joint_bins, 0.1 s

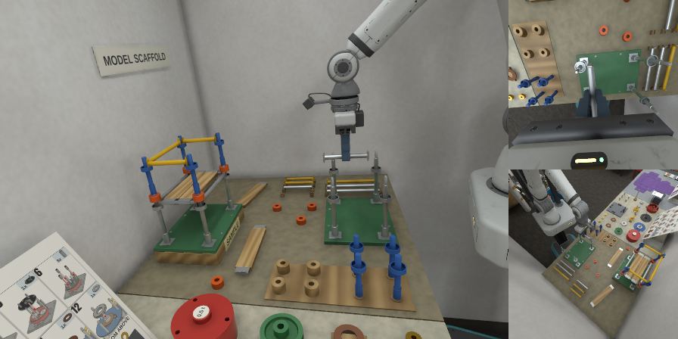R joints -14 11 121 0 48 -1, 459 102 1039, 0 -1 -100, 27 -96 1, 11. Torso joints 528. Base. Camera 263 864 1317, 50 -79 -35, -86 -49 -14

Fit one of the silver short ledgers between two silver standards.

123 126 134 128 124 133 0 128 128 128 128
